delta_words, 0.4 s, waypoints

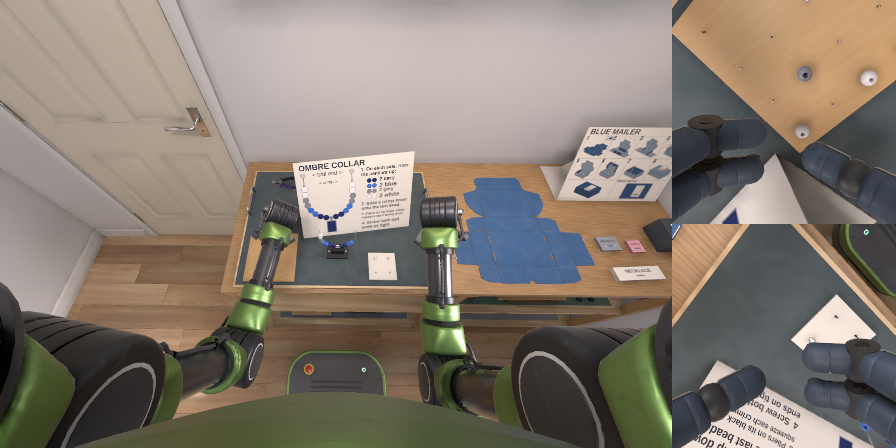R 278 741 377, 0 100 -1, -68 0 -74, 20, tips 0 -19 129, 12 18 131, -12 18 131. L -189 843 434, 1 100 -1, -66 1 75, 20, tips 0 19 129, 12 -18 131, -12 -18 130. Base. Camera 1769, 0 87 50, 100 0 0

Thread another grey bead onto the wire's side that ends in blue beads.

R right 0 close 1t500500500i500500500m500500500 L left 31 down 78 tipaway 0t500500500i500501500m500500500 B500500500
